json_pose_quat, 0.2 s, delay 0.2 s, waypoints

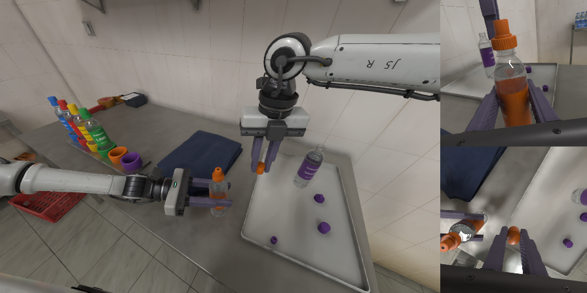R 442 -22 204, 0 -1 -100, 20 -98 1, 23. L 396 58 110, 25 -95 -16, -97 -25 0, 47. Base. Head 14 40. Camera 152 20 504, 74 18 -64, 24 -97 0
{"right": {"position": [0.442, -0.022, 0.204], "rotation": [0.003, 0.995, 0.103, 0.002], "gripper": 0.023}, "left": {"position": [0.396, 0.058, 0.110], "rotation": [0.396, 0.603, -0.467, 0.511], "gripper": 0.047}, "base": [0.000, 0.000, 0.000], "head": [0.240, 0.700]}

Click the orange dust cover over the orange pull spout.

{"right": {"position": [0.402, 0.060, 0.256], "rotation": [-0.001, 0.988, 0.152, 0.001], "gripper": 0.016}, "left": {"position": [0.395, 0.058, 0.110], "rotation": [0.395, 0.604, -0.467, 0.510], "gripper": 0.044}, "head": [0.242, 0.700]}
